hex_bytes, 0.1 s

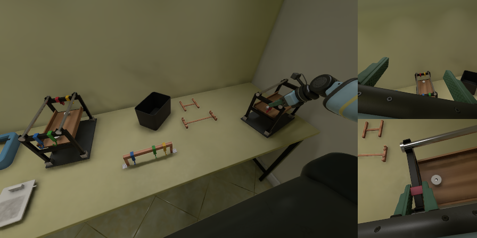R 481 444 571, -33 80 51, 84 0 55, 20. L -488 21 85, -23 7 97, 91 36 19, 110. Base. Head -20 44. Camera 639, 0 69 72, 100 0 0

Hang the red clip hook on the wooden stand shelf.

7F2800815800800800FFE800800800800800800000800800800800800
